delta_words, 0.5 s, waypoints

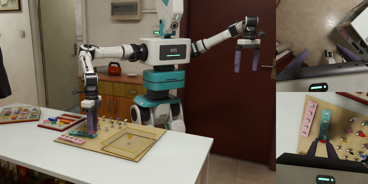R -222 495 1152, 0 100 0, 29 0 96, 35. L 605 225 1388, 0 100 0, -90 0 -44, 128. Base. Camera 538, 0 25 97, 100 0 0

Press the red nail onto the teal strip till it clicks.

R up 7 cw 3 L right 0 B500500500
